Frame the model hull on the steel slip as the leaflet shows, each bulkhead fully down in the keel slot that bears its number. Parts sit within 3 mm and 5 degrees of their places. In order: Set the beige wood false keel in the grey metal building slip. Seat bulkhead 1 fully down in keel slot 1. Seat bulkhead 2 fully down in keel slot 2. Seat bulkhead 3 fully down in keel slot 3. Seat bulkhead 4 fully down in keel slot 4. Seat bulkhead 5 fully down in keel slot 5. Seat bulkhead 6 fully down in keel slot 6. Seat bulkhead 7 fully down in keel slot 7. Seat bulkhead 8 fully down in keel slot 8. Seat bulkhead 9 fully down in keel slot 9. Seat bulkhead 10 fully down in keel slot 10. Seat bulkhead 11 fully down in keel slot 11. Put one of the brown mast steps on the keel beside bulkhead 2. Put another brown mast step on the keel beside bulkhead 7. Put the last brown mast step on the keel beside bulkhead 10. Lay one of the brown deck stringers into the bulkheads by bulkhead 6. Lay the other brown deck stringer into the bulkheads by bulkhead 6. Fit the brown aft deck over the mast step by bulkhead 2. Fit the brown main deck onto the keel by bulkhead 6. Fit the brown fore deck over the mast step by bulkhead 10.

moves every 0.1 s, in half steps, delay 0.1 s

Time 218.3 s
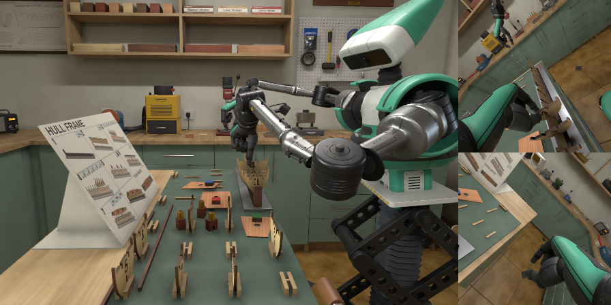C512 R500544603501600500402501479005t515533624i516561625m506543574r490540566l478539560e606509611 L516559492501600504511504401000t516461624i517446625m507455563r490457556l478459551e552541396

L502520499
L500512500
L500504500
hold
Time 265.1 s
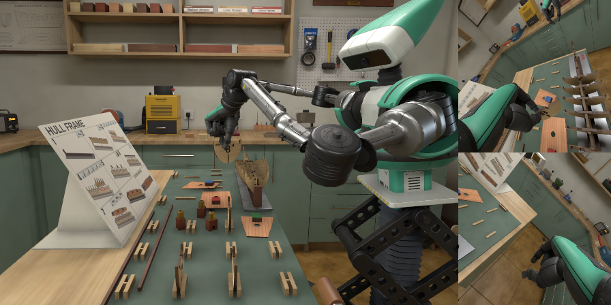C512 R500544603501600500402501479005t515533624i516561625m506543574r490540566l478539560e606509611 L498544488499600505552504415000t515461624i516446625m506455563r490458556l478458551e549533398

L544494606502532499500
L545498603502532499500
L545500603503534501500e483492573
L544502601503532501500t502488496
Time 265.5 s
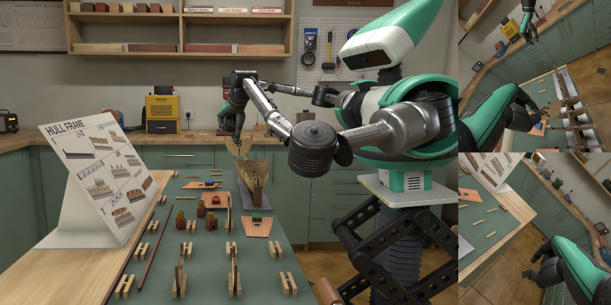C512 R500544603501600500402501479005t515533624i516561625m506543574r490540566l478539560e606509611 L507543509501600505532505405000t515461624i516446625m506455563r490458556l478458551e543533412

L541506594503530501500
L531512573501524502500
L523514550501516502500
L511514526502508499500
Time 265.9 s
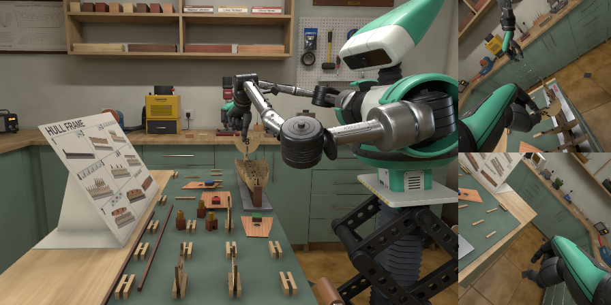C512 R500544603501600500402501479005t515533624i516561625m506543574r490540566l478539560e606509611 L514544526501600506513505401000t515461624i516446625m506455563r490458556l478458551e541532426

L504512509
hold
L502502499501500502500
hold
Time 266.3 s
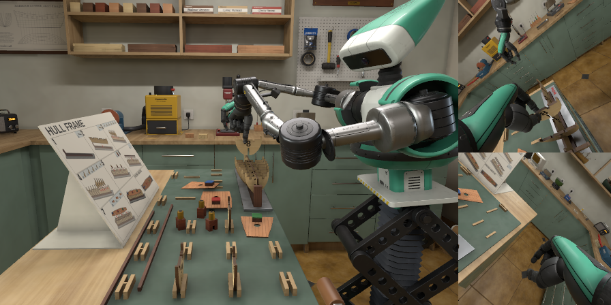C512 R500544603501600500402501479005t515533624i516561625m506543574r490540566l478539560e606509611 L515546528502600506511506401000t515461624i516446625m506455563r490458556l478458551e541533429

hold
hold
L499502498
L499506498498500501500
L499512498
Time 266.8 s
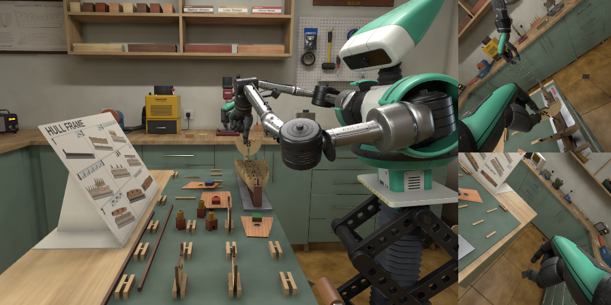C512 R500544603501600500402501479005t515533624i516561625m506543574r490540566l478539560e606509611 L515547528502600507510506401000t515461624i516446625m506455563r490458556l478458551e541533429

L500518500498500501500
L500526500
L500532500
L499528498
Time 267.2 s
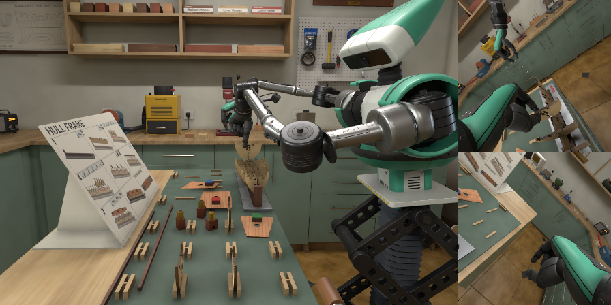C512 R500544603501600500402501479005t515533624i516561625m506543574r490540566l478539560e606509611 L515551528501600506510506401000t515461624i516446625m506455563r490458556l478458551e542535428

L499522498
L500516500
L502514499t503487496
L502518499
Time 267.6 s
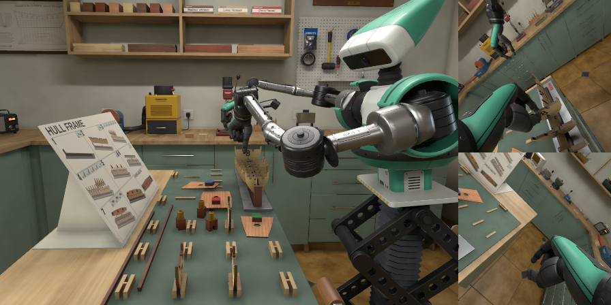C512 R500544603501600500402501479005t515533624i516561625m506543574r490540566l478539560e606509611 L515555528501600506510506401000t515461624i516446625m506455563r490458556l478458551e542537428

L502526499
L501532502
L500530500
L500522500
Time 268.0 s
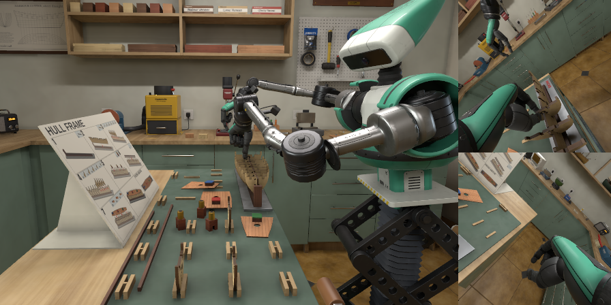C512 R500544603501600500402501479005t515533624i516561625m506543574r490540566l478539560e606509611 L515560528501600506510506401000t515460624i516446625m506455563r490458556l478458551e543540427

L502512499
L502504499
hold
L500502500
hold
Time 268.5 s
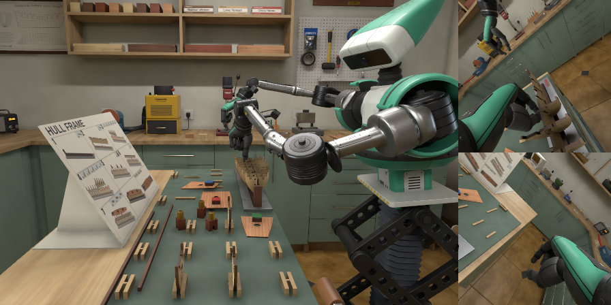C512 R500544603501600500402500479005t515533624i516561625m506543574r490540566l478539560e606509611 L515563528501600506510506401000t515460624i516446625m506455563r490458556l478458551e544541427

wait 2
Lt501494498i501506498
Lt499500500i500501500
Lt500501500i500499500
Lt501502500i500499500
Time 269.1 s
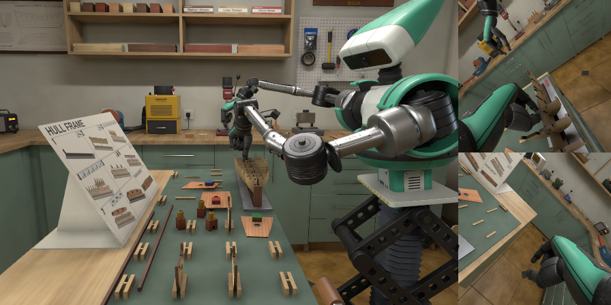C512 R500544603501600500402501479005t515533624i516561625m506543574r490540566l478539560e606509611 L515563528501600506511506401000t515461624i516445626m506455563r490457556l478458551e544541427

Lt501502500i500498500
Lt500502500i499497500
Lt500503500i499496500
Lt500503500m500500502r500500503l500501503
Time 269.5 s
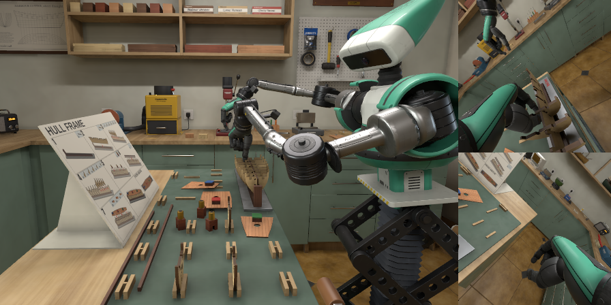C512 R500544603501600500402501479005t515533624i516561625m506543574r490540566l478539560e606509611 L515563528501600506510506401000t515464624i516443626m506455563r490458556l478458551e544541427

Lm500501507r500501504
Lm500500505r500503504l501502506
L500494500t500501500m500500503r500501505
L501484497m500500502r500501505l500500503
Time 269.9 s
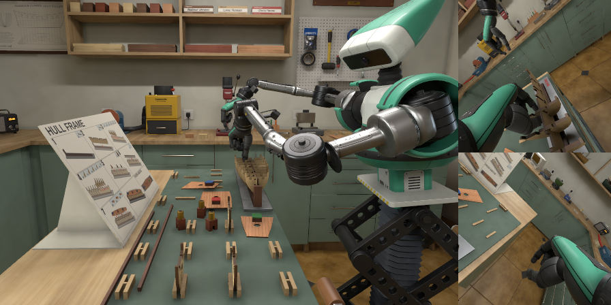C512 R500544603501600500402501479005t515533624i516561625m506543574r490540566l478539560e606509611 L515563528501600506510506401004t515466624i515439626m506456569r490460561l478460556e544541427

R500500493 L501472487498496501500m500500502r500499503l500500502
R501502480 L501464470498492501500m500500502r500500502l500500502
R501502456 L498464445500488500500m500500502r500500502e499486450
R500504430500502500500 L498472416500482500500m500500502
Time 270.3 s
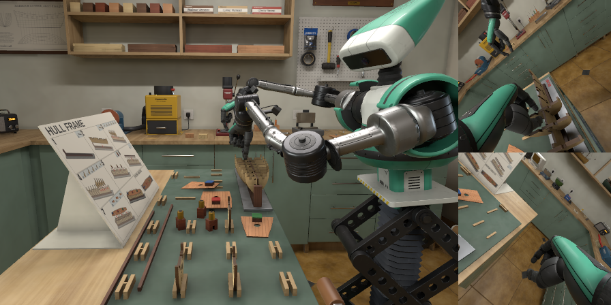C512 R500545601501600500402501479005t515533624i516561625m506543574r490540566l478539560e606509611 L515558524500600505514505401004t515467624i515439626m507456571r490460565l478461559e543539422

R499506403 L497482395500476500500m500500502
R499506386500504500500 L499488386499474498500m500500502
R500508381 L499492384499474498500
R499508379500504500500 L497492383499474498500
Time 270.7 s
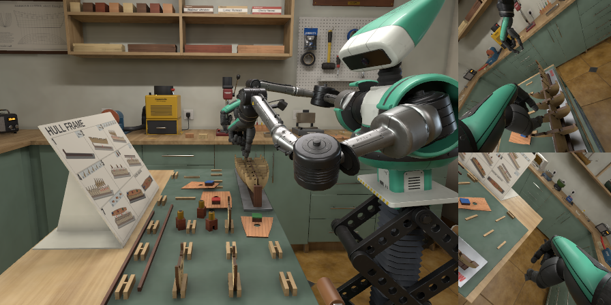C512 R500546584501600500402501480005t515533624i516561625m506543574r490540566l478539560e605508611 L515554507499600505527505404004t515467624i515439626m507456573r490460566l478461559e547539408

R498510382 L497492383499474498500
R500508381500504500500 L497492383496474498500
R500508381e450474477 L498492382496474498500e558480411
R500508381498504501500e442468469 L498492382499474498500
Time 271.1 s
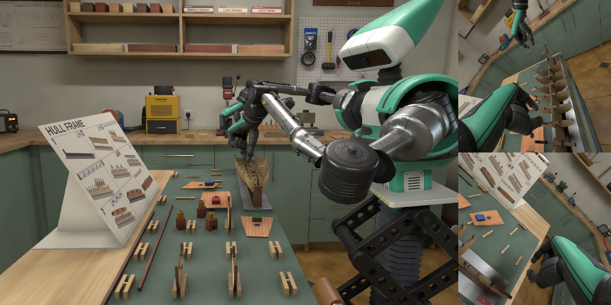C512 R500548561501600500402501483005t515533624i516561625m506543574r490540566l478539560e597506608 L514553484499600504544505410004t515467624i515439626m507456574r490460566l478461559e556539389

R500508381 L498490382499474498500
R500508381499504498500 L498490385499474498500
R500510381 L498490385499474498500
R497508380500504500500e428474443 L497492383499474498500
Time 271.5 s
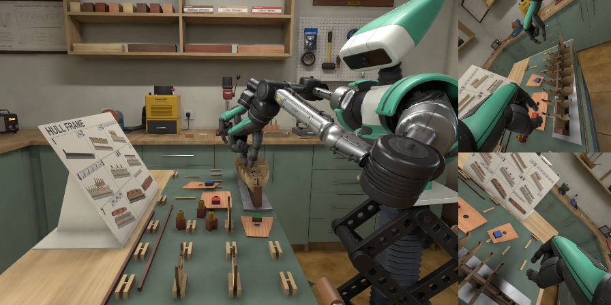C512 R500549537501600500401501485005t515533624i516561625m506543574r490540566l478539560e585500601 L514551460499600503560504420004t515467624i515439626m507456574r490460566l478461559e570534372

R499508379e430472434 L497492383497474499500
R500508381498502501500e434470426 L497490383497472499500
R500508381498502501500e434480419 L497488383499472498500
R499510384498504501500e437486412 L498492382499474498500
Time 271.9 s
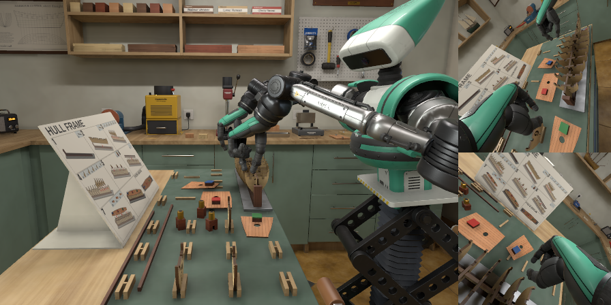C512 R500551513501600500401501487005t515533624i516561625m506543574r490540566l478539560e571494588 L513550437498600502574503432004t515467624i515439626m507456574r490460566l478461559e588525361

R498508382498504501500e442490409 L497490383499474498500
R500510381500504500500e446494401 L497492383499474498500
R500510381e454496398 L498490385499474498500
R500512381498504501500 L498490382498474501500
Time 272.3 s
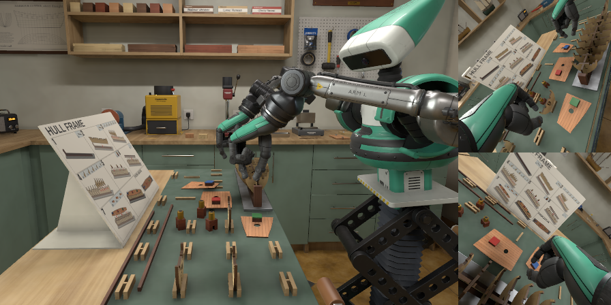C512 R500553489501600500401501490005t515533624i516561625m506543574r490540566l478539560e559492570 L513548414499600501585501447004t515467624i515439626m507456574r490460566l478461559e604512357

R499514384 L498490382498472501500
R499518384498504501500 L499492384499472498500
R498518382e482514383 L498490385499474498500
R498518382501502502500e488528384 L498490385499474498500e512488504
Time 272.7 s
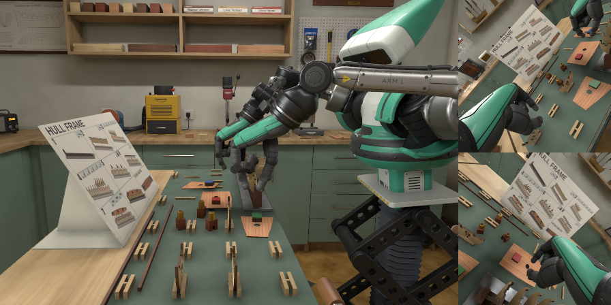C512 R500556466501600500400501492005t515533624i516561625m506543574r490540566l478539560e552494549 L512547391500600501593501464004t515467624i515439626m507456574r490460566l478461559e615504358

R498518382499504503500e492554391 L497492387499474498500
R499520384e497578390 L499494396499476498500
R499520396498504501500e508578399 L498494416500480500500
R500524415e515566407 L499496442498486501500
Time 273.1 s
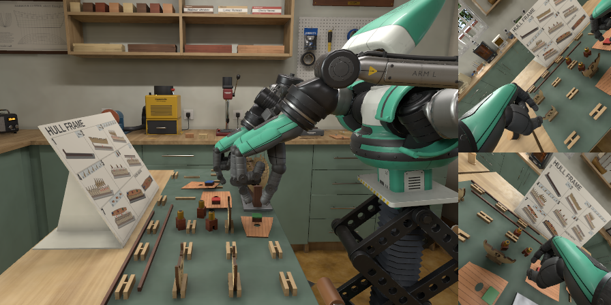C512 R500560442501600500400501494005t515533624i516561625m506543574r490540566l478539560e550503525 L511545368501600501598499480004t515467624i515439626m507456574r490460566l478461559e618502358

R499524442e516544433 L500496468
R498520470
R498510490 L502498499
R497504499
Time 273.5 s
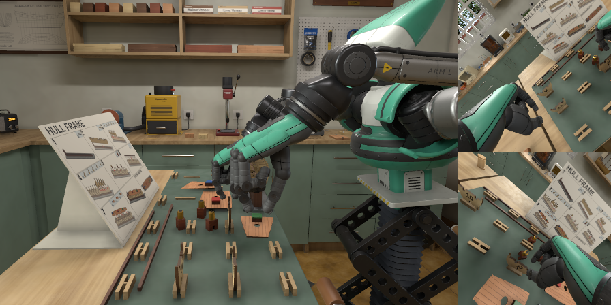C512 R501565428501600500400501495005t515533624i516561625m506543574r490540566l478539560e554513511 L511545360500600500599500486004t515467624i515439626m507456574r490460566l478461559e619502358

hold
hold
hold
hold
R501504502
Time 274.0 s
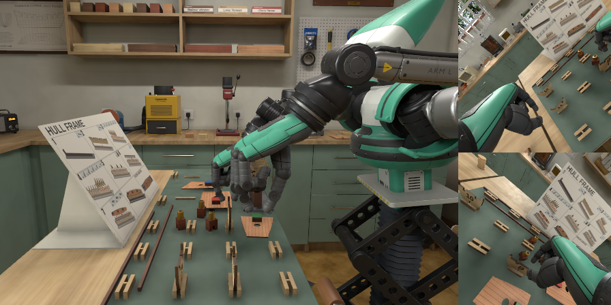C512 R500565428501600499400501495005t515533624i516561625m506543574r490540566l478539560e554514511 L511544360500600500599500486004t515467624i515439626m507456574r490460566l478461559e619502358

R502510503502502499500
R502520503
R501526502e500528500
R501526502
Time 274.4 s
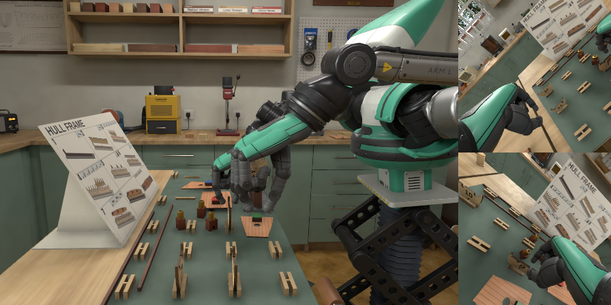C512 R501569428501600500400501496005t515533624i516561625m506543574r490540566l478539560e554516511 L511544360500600500599500486004t515467624i515439626m507456574r490460566l478461559e619502358

R501520502
hold
hold
hold
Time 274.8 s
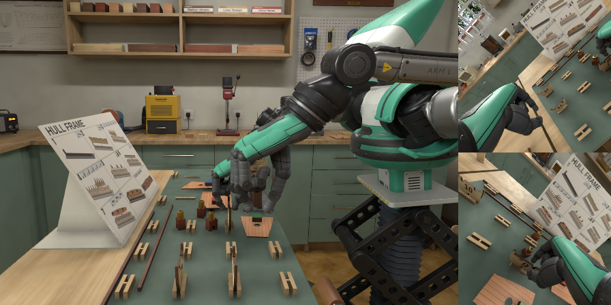C512 R501571429501600500400501496005t515533624i516561625m506543574r490540566l478539560e554518511 L511544360500600500599500486004t515467624i515439626m507456574r490460566l478461559e619502358

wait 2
Rt500504500i500496500
hold
Rt500504500i500496500
Rt500504500i500496500
R500500500t500504500i500496500
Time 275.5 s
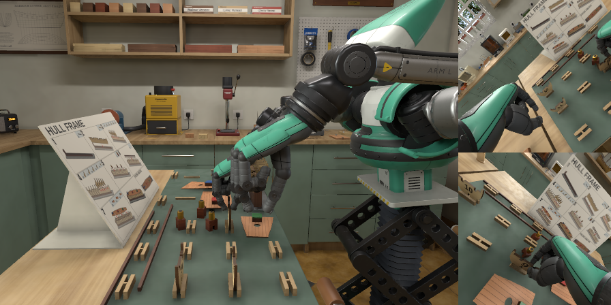C512 R501571429501600500400501496000t515537624i516557625m506543574r490540566l478539560e554518511 L511544360500600500599500486004t515467624i515439626m507456574r490460566l478461559e619502358

Rt500504500i501495500
Rt501502499i501496499
Rt501507497i501492496m500500498r500500498l501500498
Rt502512495i502488494m500500497r500500497
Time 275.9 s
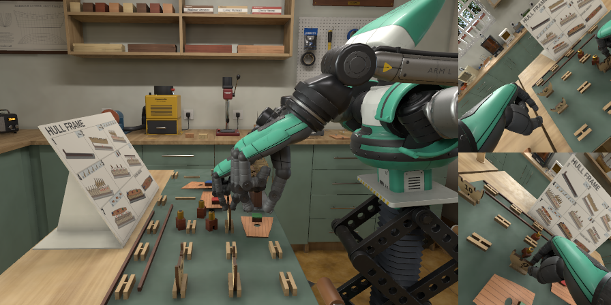C512 R501571429501600500400501496000t515538625i516555626m506543574r490540566l478539560e554518511 L511544360500600500599500486004t515467624i515439626m507456574r490460566l478461559e619502358

Ri502489495m500500497r500500497l501500497
R500496500t501512496i502489496m500500497r500500497
R500492500t501511496m500500497r500500497l501500497
R501480502m500500497r500500497
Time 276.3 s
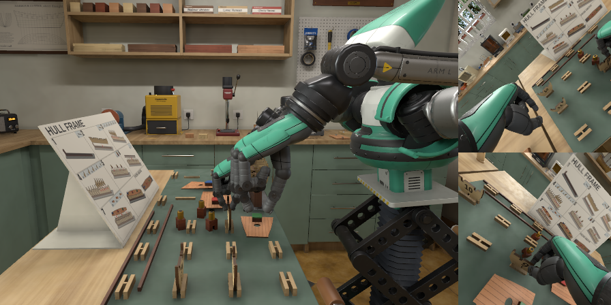C512 R501571429501600500400501496000t515539624i516555625m507544570r490540562l479539556e554518511 L511544360500600500599500486004t515467624i515439626m507456574r490460566l478461559e619502358

R502468506501498502500
R504454519501492502500m500500497r500501497l500500498
R506446537498484501500
R508442560498476501500m500500497r500501497l500501498
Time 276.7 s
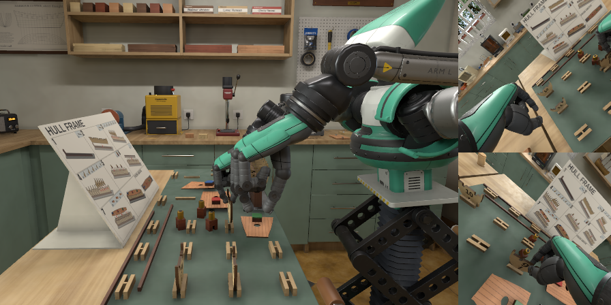C512 R501566430500600501400501494000t515540624i516554625m507544567r490540560l479539554e553516513 L511545360500600500599500486004t515467624i515439626m507456574r490460566l478461559e619502358

R511446582500468500500
R512448594500462500500m500501498r499501499l500501499e484480628
R512448599499460498500e494482628
R515448599499460498500
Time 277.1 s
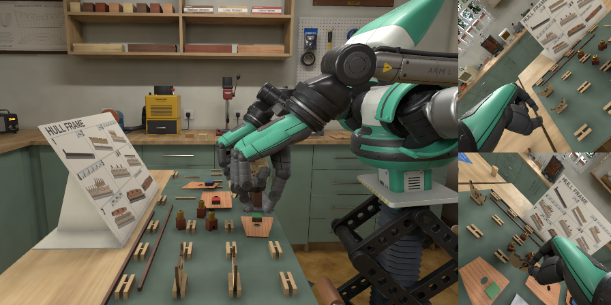C512 R503554447499600500404499471000t515540624i517554625m507545564r490541557l479540552e548511541 L511544360500600500599500486004t515467624i515439626m507456574r490460566l478461559e619502358

R515452599500460500500m500500499r500501499l500501499
R515460599500460500500
R514472600499460498500
R514484600499460498500e539514605
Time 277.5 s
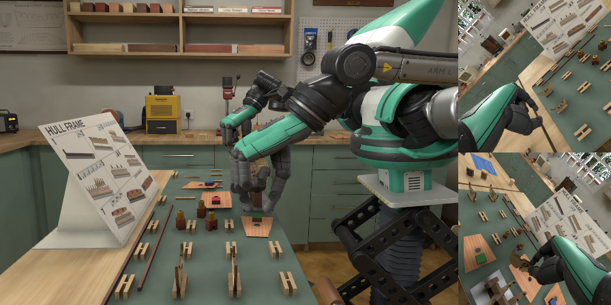C512 R505545463499600499414498449000t515540624i517554625m507545563r490542556l478541551e550511558 L511544360500600500599500486004t515467624i515439626m507456574r490460566l478461559e619502358

R514494600499460498500
R515498599499460498500
R516502601499458498500
R514502600499458498500
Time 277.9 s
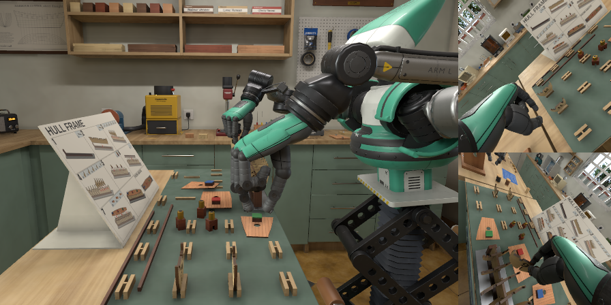C512 R508543483499600497431498428000t515540624i517554625m507545563r490542556l478541551e558515578 L511544360500600500599500486004t515467624i515439626m507456574r490460566l478461559e619501358

R512502601499460498500
R514502600499460498500
R514502600499460498500e547514547
R514504600499460498500e546510541
